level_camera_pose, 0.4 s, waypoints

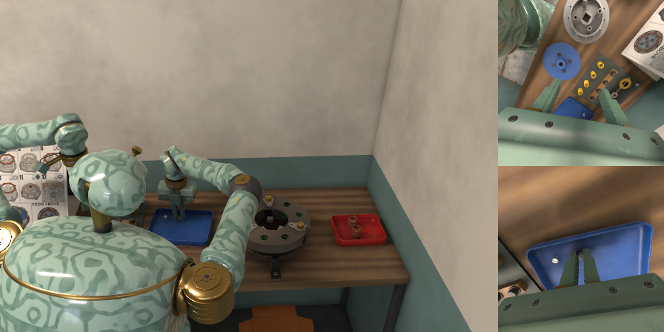R -208 968 1180, 0 100 -1, 100 0 -7, 10. L -435 786 1026, 0 100 0, -41 0 91, 66. Base. Camera 991, 1 55 84, 100 -2 0
R448742545500600499600500493010 L391696507500600500459500591066 B500500500

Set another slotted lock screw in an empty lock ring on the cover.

R451716544500600500596500473007
